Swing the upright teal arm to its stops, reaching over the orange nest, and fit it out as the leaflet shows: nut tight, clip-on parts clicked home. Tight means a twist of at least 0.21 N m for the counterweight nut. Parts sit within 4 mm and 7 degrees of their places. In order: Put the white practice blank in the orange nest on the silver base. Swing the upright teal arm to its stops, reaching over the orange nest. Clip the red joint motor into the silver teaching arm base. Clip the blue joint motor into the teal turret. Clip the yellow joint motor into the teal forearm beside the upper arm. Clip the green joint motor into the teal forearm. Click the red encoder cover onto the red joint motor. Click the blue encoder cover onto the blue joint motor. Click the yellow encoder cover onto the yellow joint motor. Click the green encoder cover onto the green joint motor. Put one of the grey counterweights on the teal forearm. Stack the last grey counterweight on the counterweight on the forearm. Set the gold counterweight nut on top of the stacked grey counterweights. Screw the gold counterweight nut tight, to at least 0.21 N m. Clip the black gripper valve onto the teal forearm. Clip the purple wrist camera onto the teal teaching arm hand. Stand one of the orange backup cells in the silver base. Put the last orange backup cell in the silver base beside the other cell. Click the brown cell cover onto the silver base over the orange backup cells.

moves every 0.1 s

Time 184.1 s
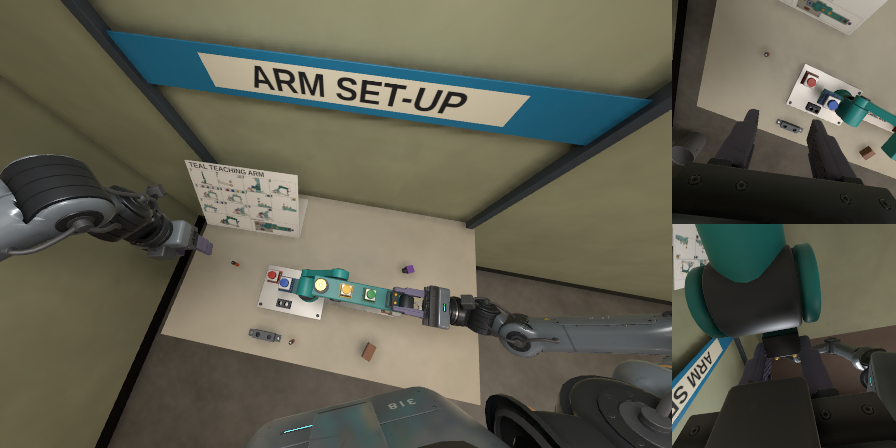C568 R537652259402500519481500402035e646584245 L415636287500600500600500504055e372544233

hold
hold
hold
R500504500
R500508500500499499500
R500509500
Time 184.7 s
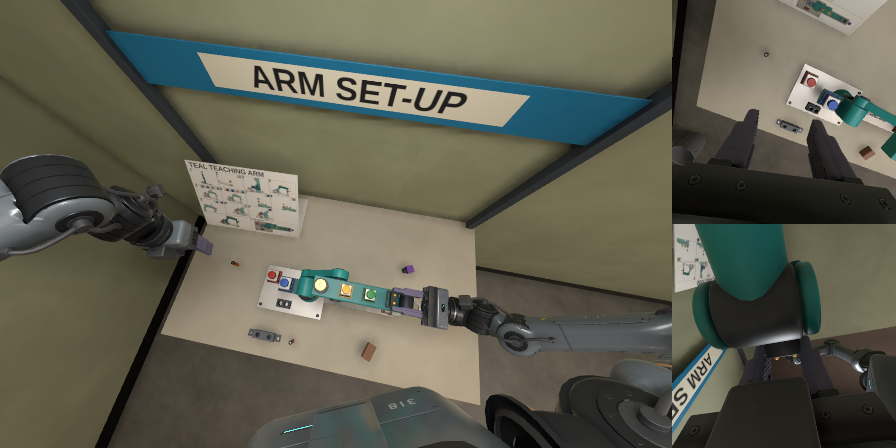C568 R537654259402501519481500402035e646586246 L415636287500600500600500504055e372544233

R501507501
R501507500
R500507500
hold
R500503500
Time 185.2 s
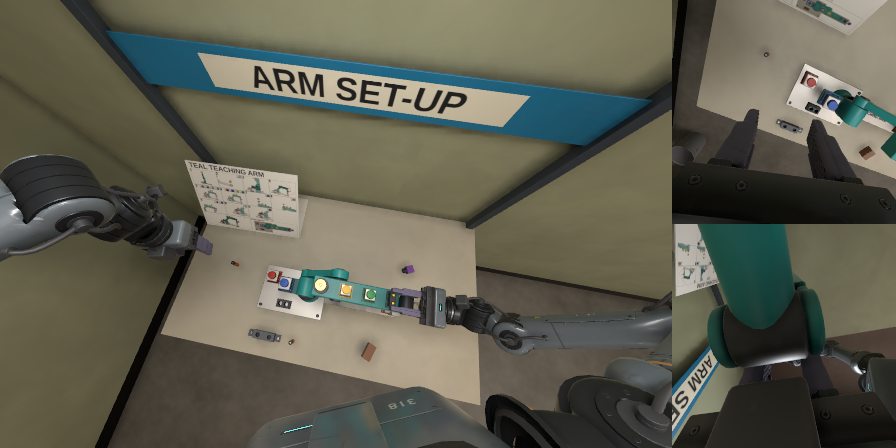C568 R537657260402500518482500402035e645588247 L415636287500600500600500504055e372544233

hold
hold
R500506500
R500508500499500498500
R500509501
R500509501
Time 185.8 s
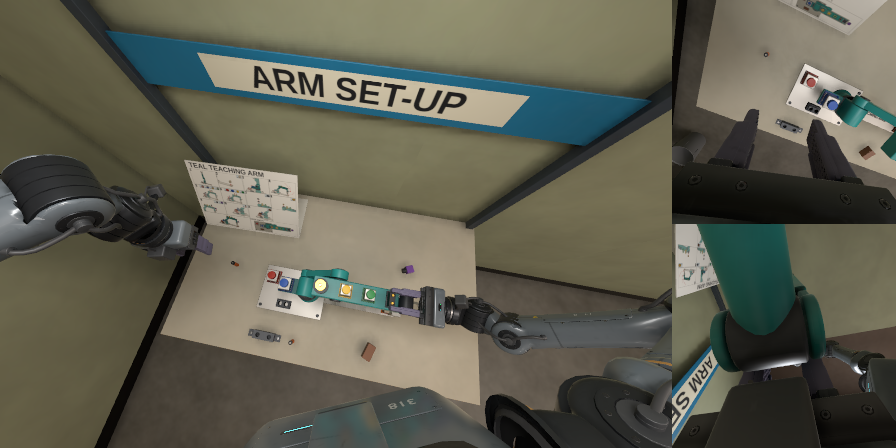C568 R537659260402500518482499402035e644589247 L415637287500600500600500504055e372544233

R501506500500501498500
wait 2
R500504500500500498500
R500502500500500499500
R500501500
R500500500
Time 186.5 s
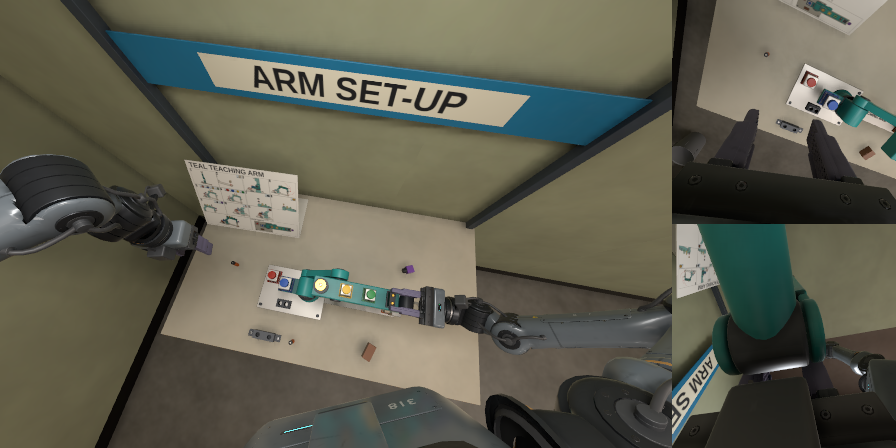C568 R537659260402500518482500402035e644589247 L415636287500600500600500504055e372544233

hold
R500499500
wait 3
R500499500500500500514
hold
hold
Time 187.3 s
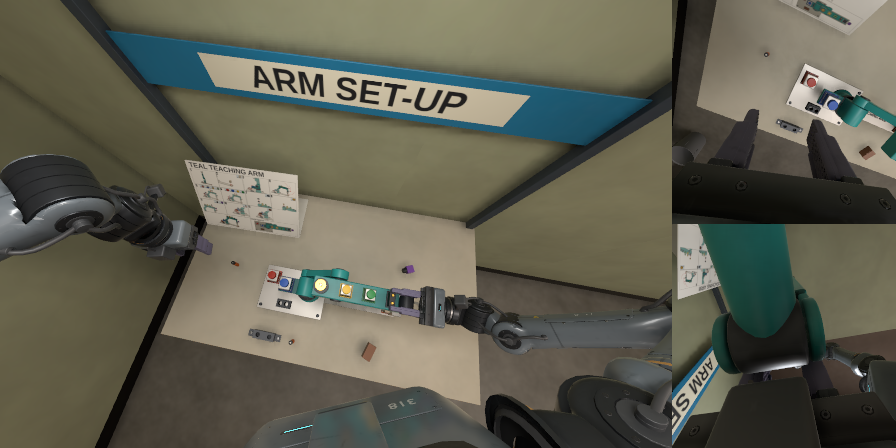C568 R537659260402501519481500402035e644589247 L415636287500600500600500504055e372544232

hold
hold
hold
R504498499
R512493498
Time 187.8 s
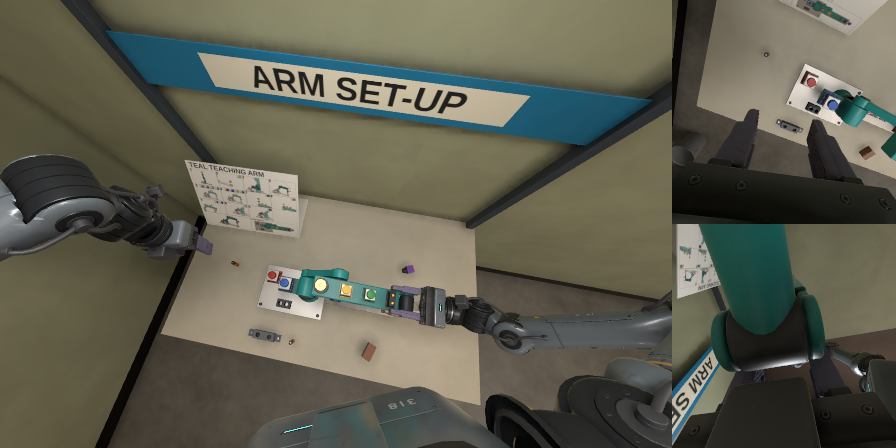C568 R537658259402501518482500402049e645588247 L415636287500600500600500504055e372544233

R524488501500499498500
R538485507500498495503
R542493519500496491500
R537513531500495487500
R529532537501493485500
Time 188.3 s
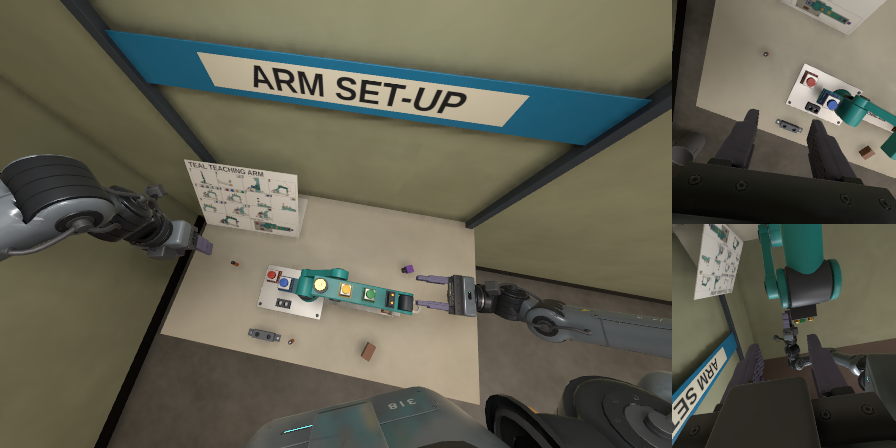C568 R556656267402514513487502401052e650572236 L415636287500600500600500504055e372544233

R524547533500492483500
R521556527500492482500
R519560524501492481500
R517561522501492481500e486522532
R517561520500492482500
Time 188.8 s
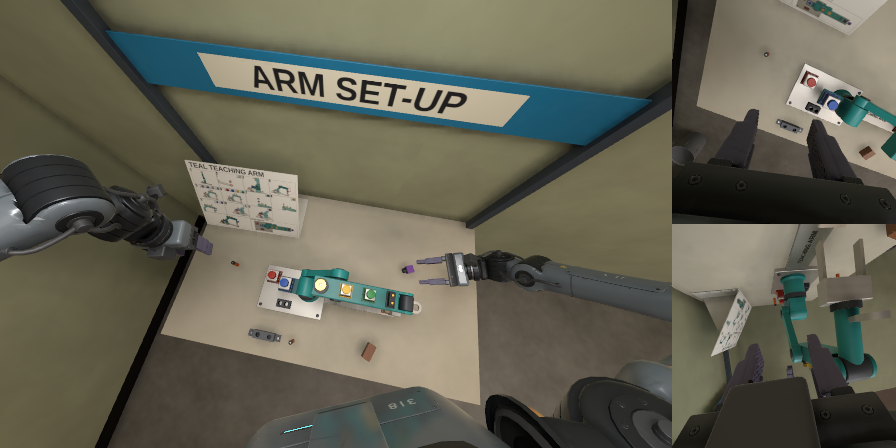C568 R567686282411545499503504400052e645582249 L415636287500600500600500504055e372544233

R517561520500492483500
R516561517499492483500
R513556515500493485500
R510548512500494488500
R507537506500496492500
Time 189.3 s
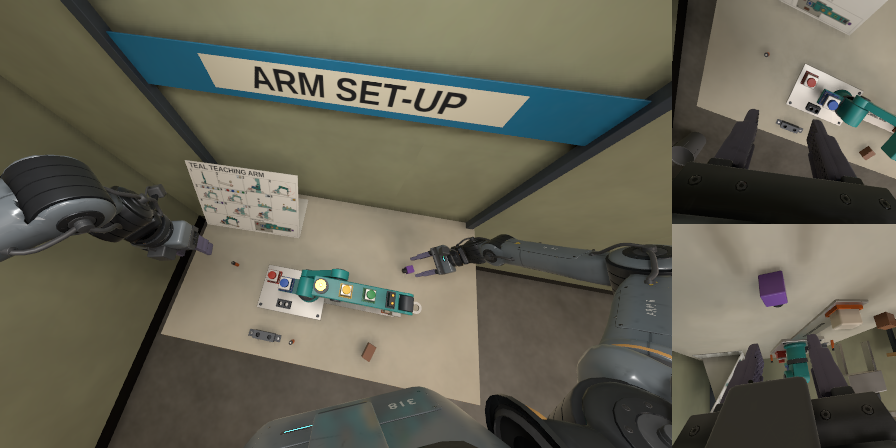C568 R575717291428568487519501402052e632597266 L415637287500600500600500504055e372544233

R504524503500498496500
R502513501
R501505500500500499500
hold
R500500500
